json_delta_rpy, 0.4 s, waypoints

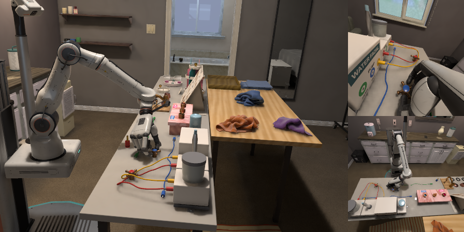R 589 -116 15, 33 -17 -93, -46 -89 0, 24, tips 24 35 154, 24 98 157, 9 62 105, -14 57 94, -31 55 85. Base. Camera 547 -1403 672, 9 94 -34, 100 -8 4

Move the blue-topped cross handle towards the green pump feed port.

{"arm": {"position": {"x": -0.2, "y": -0.2, "z": -2.1}, "rotation": {"roll": -0.1, "pitch": 0.5, "yaw": 0.1}, "grip": 0.13, "thumb": {"thumb_x": 0.0, "thumb_y": 8.0, "thumb_z": 0.0}, "index": {"index_x": 0.0, "index_y": -5.0, "index_z": 0.0}, "middle": {"middle_x": 0.0, "middle_y": 0.0, "middle_z": 0.1}, "ring": {"ring_x": -0.1, "ring_y": -0.3, "ring_z": -0.8}, "little": {"little_x": 0.2, "little_y": 0.0, "little_z": 0.1}}, "base": {"forward": -0.2, "left": 0.1, "turn_left": 0.0}}
